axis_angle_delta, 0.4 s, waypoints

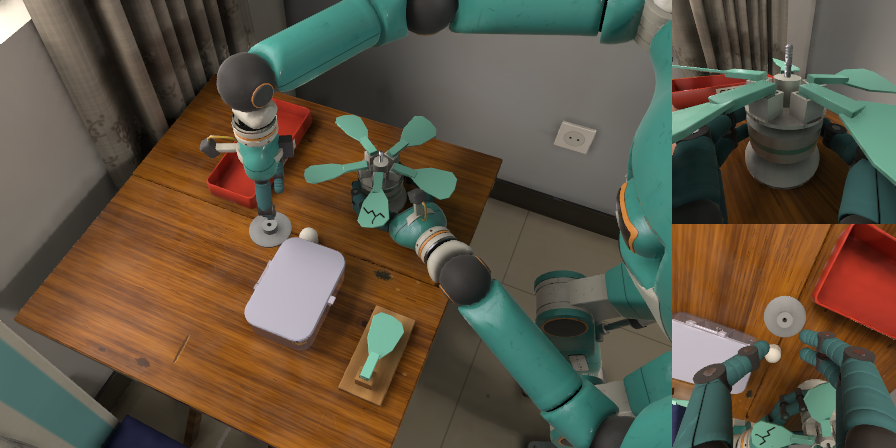R 644 -92 723, 0 1 -100, 11 -99 -1, 32, tips 0 -25 146, 12 25 146, -12 25 147. L 474 -168 678, 54 -83 -13, -84 -55 0, 69, tips 0 43 145, 12 -42 146, -12 -42 146. Base. Camera 460 447 1451, 9 -56 -82, -99 -9 -4

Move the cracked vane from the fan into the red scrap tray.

right position: -8.3 -2.0 5.5; rotation: 0.00 -0.01 1.00 43.3; gripper: 3.3; thumb: 0.0 0.0 0.0; index: 0.0 0.0 0.0; middle: 0.0 0.0 0.0
left position: 0.0 0.0 0.0; rotation: 0.83 -0.56 0.05 0.1; gripper: 5.4; thumb: 0.0 -3.8 -1.1; index: 0.0 3.2 -0.7; middle: 0.0 3.2 -0.8
base: 0.0 0.0 0.0
